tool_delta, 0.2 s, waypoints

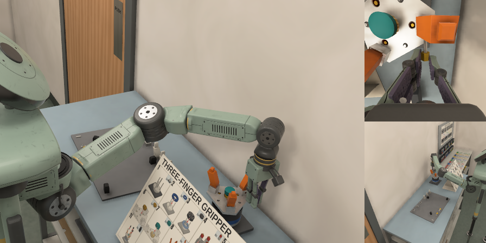R 304 880 1018, 0 100 0, 88 0 47, 14. Base. Camera 1014, 5 52 85, 100 -9 0

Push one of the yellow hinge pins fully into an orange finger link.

R503499500500500500493
